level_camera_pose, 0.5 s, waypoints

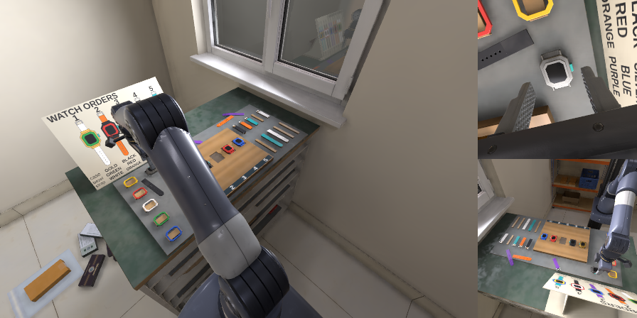R -357 608 564, 1 100 -1, -72 1 70, 56. Base. Head -43 46. Camera 1530, 0 72 69, 100 0 0
R411652391501600499428501570056 B500500500 E500500

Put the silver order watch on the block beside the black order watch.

R411661391500600500428501570057
